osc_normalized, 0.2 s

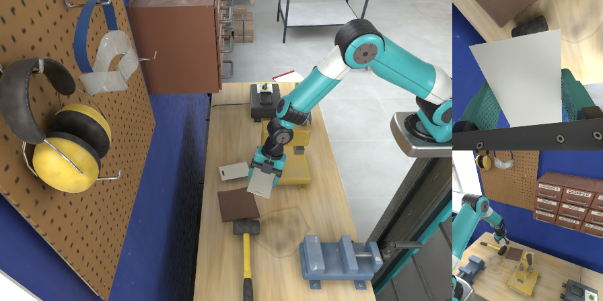R 736 -24 271, 24 18 -95, -94 28 -18, 73. Camera 813 630 1090, 4 -69 -72, -100 -2 -4

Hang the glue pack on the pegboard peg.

[0.097, -0.031, 0.256, 0.080, -0.063, -0.199, -0.50]
